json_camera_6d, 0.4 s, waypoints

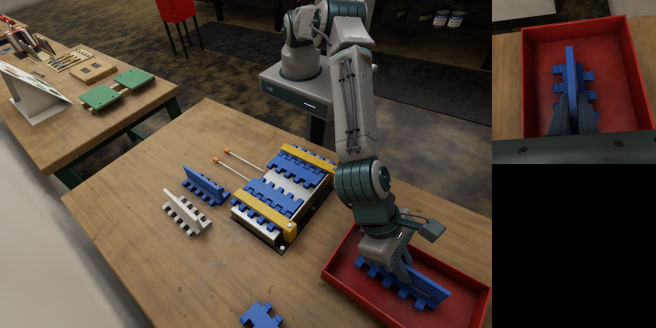R 307 209 490, 52 80 29, -69 59 -42, 9. Base. Camera 591, -14 -67 -73
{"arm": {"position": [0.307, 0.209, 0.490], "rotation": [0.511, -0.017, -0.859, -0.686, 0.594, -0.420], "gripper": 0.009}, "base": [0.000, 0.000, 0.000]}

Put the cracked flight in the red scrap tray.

{"arm": {"position": [0.308, 0.213, 0.497], "rotation": [0.510, -0.019, -0.860, -0.687, 0.593, -0.420], "gripper": 0.036}, "base": [0.000, 0.000, 0.000]}
